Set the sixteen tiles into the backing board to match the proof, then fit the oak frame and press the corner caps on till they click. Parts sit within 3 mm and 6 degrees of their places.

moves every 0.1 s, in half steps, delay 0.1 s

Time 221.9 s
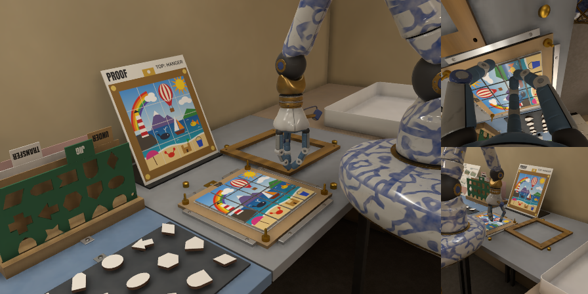C522 R538605480500599488502488401029t500446648i506503647m493503648e568472462

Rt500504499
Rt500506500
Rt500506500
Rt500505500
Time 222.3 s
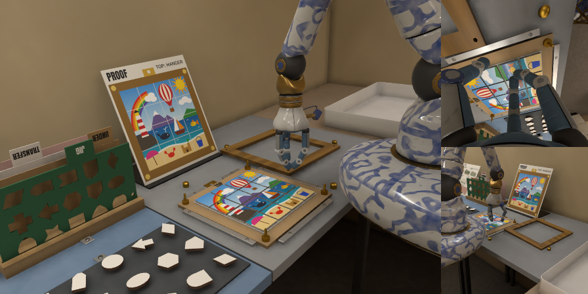C522 R538605480500599488502488401029t500446647i507502647m493503648e568472462

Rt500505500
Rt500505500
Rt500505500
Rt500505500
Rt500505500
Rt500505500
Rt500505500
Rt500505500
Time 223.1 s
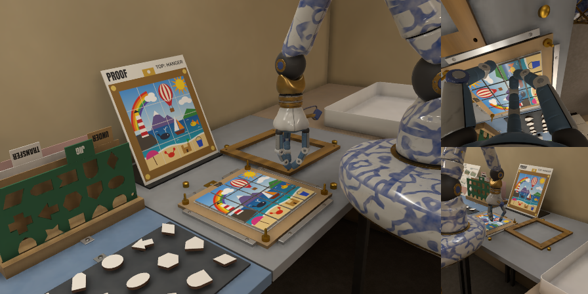C522 R538605480500599488502488401022t500457647i507502647m493503648e568472462

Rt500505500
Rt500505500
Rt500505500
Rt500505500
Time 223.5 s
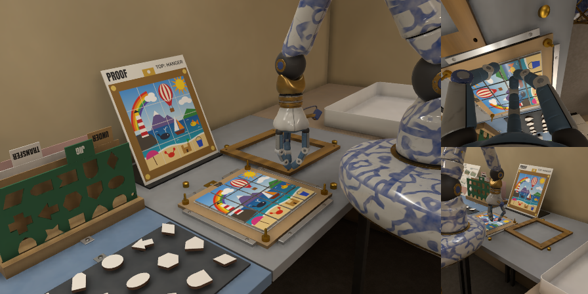C522 R538605480500599488502488401018t500463647i507502647m493503648e568472462

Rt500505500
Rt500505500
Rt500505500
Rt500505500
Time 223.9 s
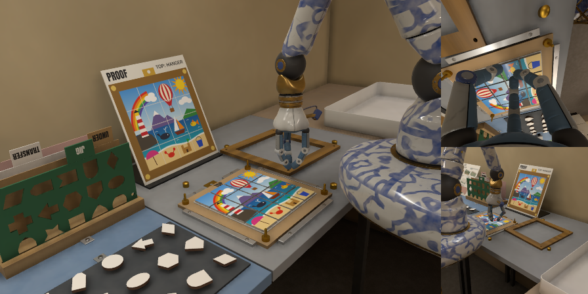C522 R538605480500599488502488401014t500469647i507502647m493503648e568472462

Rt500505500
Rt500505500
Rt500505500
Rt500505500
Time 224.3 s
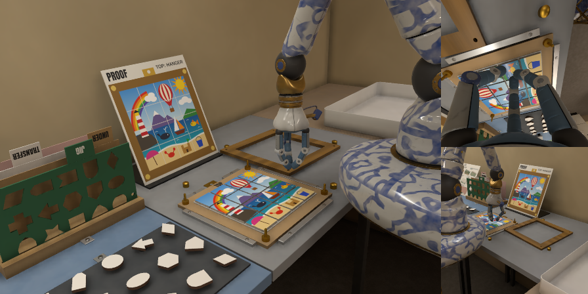C522 R538605480500599488502488401010t500476647i507502647m493503648e568472462

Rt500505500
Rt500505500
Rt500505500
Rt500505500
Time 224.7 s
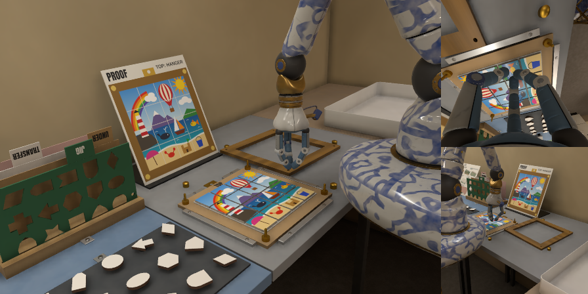C522 R538605480500599488502488401006t500482647i507502647m493503648e568472462

Rt500505500
R501500503t500502500i506505499m494504499
R501502518t500495500i510507499m490507499
R504504534500502500500t500488500i515510499m485510499
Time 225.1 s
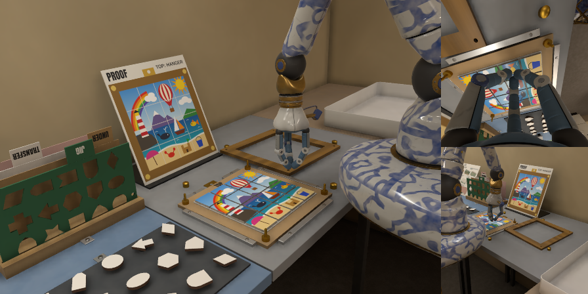C522 R538605481500599488502488401005t500486647i508504647m492504647e568472462

R505506547499502502500t500484500i517510500m483510500
R506508554499504502500t500482500i517510500m483510500
R505508556497504501500t500482500i517510500m483510500
R505512556t500482500i517510500m483510500
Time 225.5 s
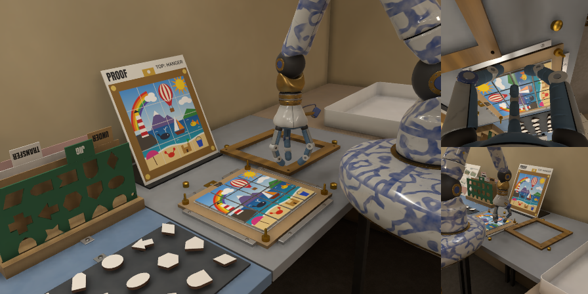C522 R539606491499599488500488401046t500468647i526515646m474515647e568474468

R505516547500502500500
R505520536
R501518518502502501500
R500514506
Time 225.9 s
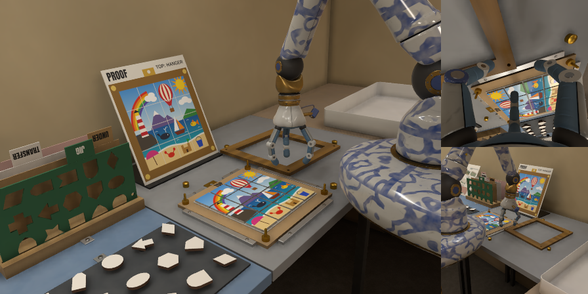C522 R540610501499599487499487401077t500453647i540523646m460523647e566478475

R500508500
R500504500t500497500i503502500m497502500
hold
Ri502501500
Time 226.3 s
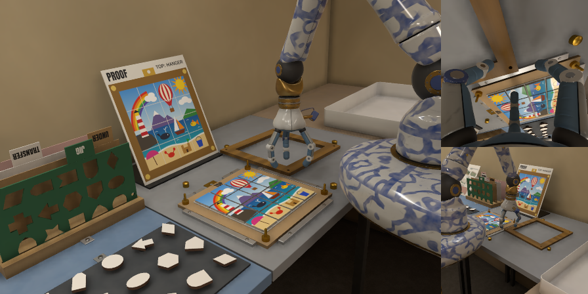C522 R540612501499599487499487401081t500452647i542524646m458524647e565479477

R500500500
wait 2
R500502500
R500512500
R502524501
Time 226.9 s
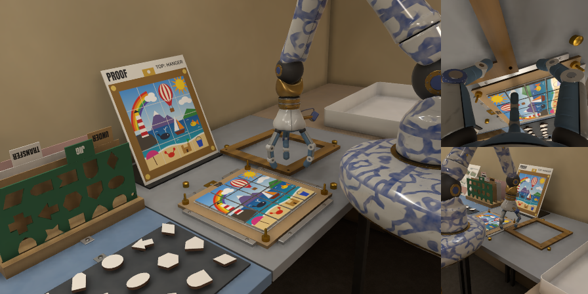C522 R540612501498599487499487401084t500450647i543525646m457525646e565479477

R502526501
R500522500
R498514499
R500508500
